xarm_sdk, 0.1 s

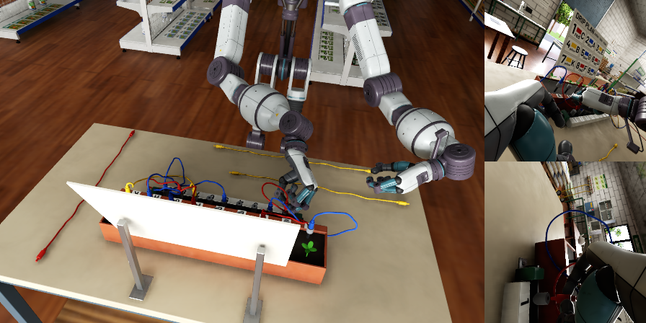R 899 116 87, 58 -40 -71, 67 73 13, 0, tips 23 40 133, 28 66 135, 9 55 79. L 761 352 145, -30 -85 -43, -94 33 1, 13, tips 24 -35 133, 26 -82 135, 9 -54 93. Base. Camera 1589 101 861, -74 -13 -66, -21 98 4
right.set_servo_cartesian([898.6, 116.1, 86.8, 169.8, 43.6, 130.6])
right.set_gripper_position(2)
right.move_thumb(23.0, 39.7, 132.8)
right.move_index(27.7, 65.8, 135.3)
right.move_middle(8.9, 54.9, 79.2)
left.set_servo_cartesian([760.6, 351.7, 144.7, 179.2, -64.6, -108.5])
left.set_gripper_position(90)
left.move_thumb(24.3, -34.9, 133.2)
left.move_index(26.0, -81.7, 135.2)
left.move_middle(8.5, -54.2, 92.8)
base.move(0.0, 0.0, 0.0)

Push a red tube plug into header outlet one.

right.set_servo_cartesian([897.0, 120.8, 86.8, 169.8, 43.6, 130.6])
right.set_gripper_position(0)
right.move_thumb(26.0, 55.5, 125.8)
right.move_index(30.5, 51.5, 126.5)
right.move_middle(8.9, 55.0, 79.1)
left.set_servo_cartesian([760.6, 351.7, 144.5, 179.2, -64.6, -108.5])
left.set_gripper_position(91)
left.move_thumb(24.7, -35.3, 132.8)
left.move_index(26.2, -81.5, 134.7)
left.move_middle(8.5, -54.3, 92.9)
base.move(0.0, -0.1, 0.0)
